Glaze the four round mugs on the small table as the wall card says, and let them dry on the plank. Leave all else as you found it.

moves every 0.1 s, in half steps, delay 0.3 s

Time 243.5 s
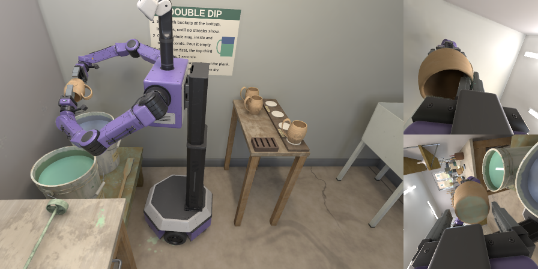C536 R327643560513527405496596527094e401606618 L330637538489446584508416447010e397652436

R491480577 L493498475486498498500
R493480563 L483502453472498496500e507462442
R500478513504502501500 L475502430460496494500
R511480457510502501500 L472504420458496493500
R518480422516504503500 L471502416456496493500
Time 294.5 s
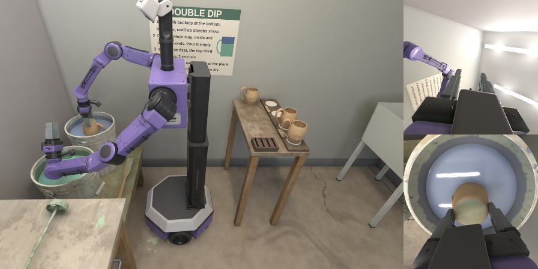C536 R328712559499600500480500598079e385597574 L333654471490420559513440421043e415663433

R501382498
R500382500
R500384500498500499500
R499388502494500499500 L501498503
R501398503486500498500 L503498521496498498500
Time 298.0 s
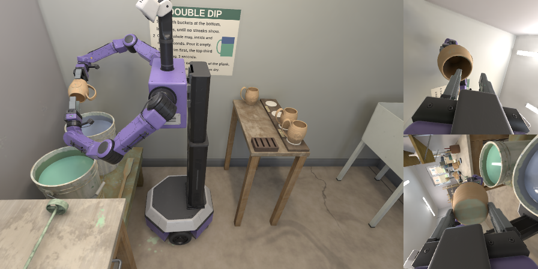C536 R330645560519530407494595529079e397599621 L337650525483442580512419443043e413661434

L491452565
L491456560
L492462549
L493468539
L496478527
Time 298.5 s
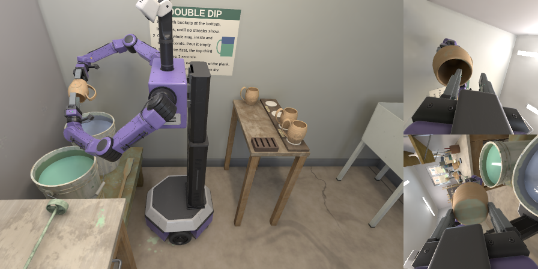C536 R330645560519530407494595529079e397600621 L336645532483442579512419443043e409660439

hold
hold
L502500501502500501460
L501500498502500501460
L501500498500500500471
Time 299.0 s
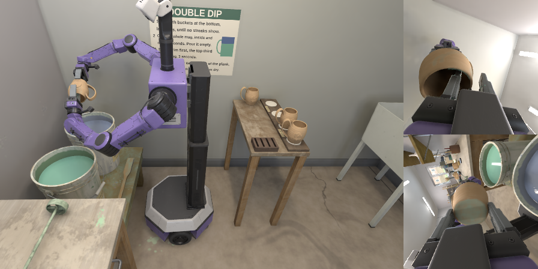C536 R330645560519530407494595529079e397600621 L334640539483442579512419443043e407658442

hold
hold
L501500498500500500500
hold
hold
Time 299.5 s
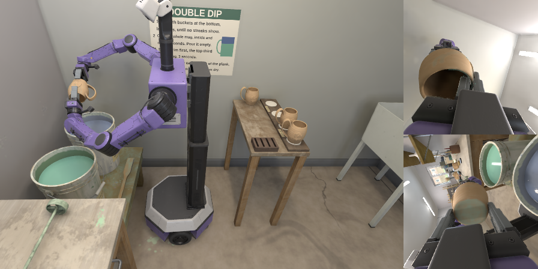C536 R330645560519530407495595529079e397600621 L334640539484441579512419443011e407658443

hold
R502498501500500500515
hold
hold
R503500499
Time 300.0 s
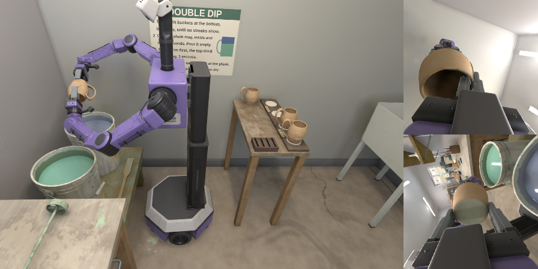C536 R330645560519530407494595529079e397600621 L334640539484441579513419443011e407658443

hold
hold
R495490529499500502500
R489482559 L501496494500500500500
R484474574 L495494464490496493500
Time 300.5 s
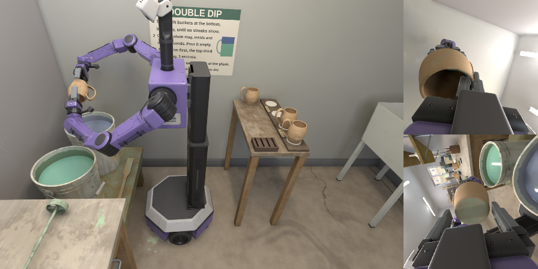C536 R330645560519530407494595529094e397599621 L334640539483442580512418443011e407658442

R485474564501500503500 L487490430477494487500
R490476511505500503500 L482488400469490481500
R497476456510500503500 L480488384466490479500
R500478418513502502500 L481488382464488478500
R500480407514502502500 L479486381463488480500
